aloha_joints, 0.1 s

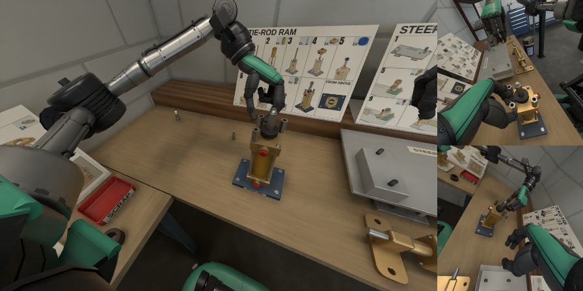R joints 110 66 -69 108 119 -83 -21, 442 -183 1121, 1 0 -100, 34 94 1, 26, tips 14 26 124, 24 67 125, 6 67 125, -10 40 66, -21 39 59. L joints 98 42 -70 89 123 -85 -24, 471 78 1044, -34 -6 -94, -16 99 0, 17, tips 15 -31 124, 23 -62 126, 6 -63 125, -10 -40 66, -21 -39 60. Torso joints 205. Base. Head 24 36. Camera 154 36 1255, 63 33 -71, 40 -91 -7
[1.705, 0.736, -1.226, 1.546, 2.142, -1.485, -0.422, 0.17, 0.015, -0.031, 0.124, 0.023, -0.062, 0.126, 0.006, -0.063, 0.125, -0.010, -0.040, 0.066, -0.021, -0.039, 0.060, 1.928, 1.147, -1.200, 1.883, 2.071, -1.444, -0.374, 0.27, 0.014, 0.026, 0.124, 0.024, 0.067, 0.125, 0.006, 0.067, 0.125, -0.010, 0.040, 0.066, -0.021, 0.039, 0.059, 0.205, 0.000, 0.000, 0.000, 0.420, 0.630]

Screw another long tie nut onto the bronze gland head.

[1.730, 0.900, -1.270, 1.772, 2.025, -1.243, -0.062, 0.17, 0.015, -0.031, 0.124, 0.024, -0.063, 0.126, 0.007, -0.063, 0.125, -0.010, -0.041, 0.066, -0.021, -0.039, 0.060, 1.926, 1.149, -1.201, 1.884, 2.070, -1.442, -0.376, 0.27, 0.015, 0.026, 0.124, 0.024, 0.067, 0.125, 0.006, 0.067, 0.125, -0.010, 0.040, 0.065, -0.021, 0.039, 0.059, 0.206, 0.000, 0.000, 0.000, 0.420, 0.629]
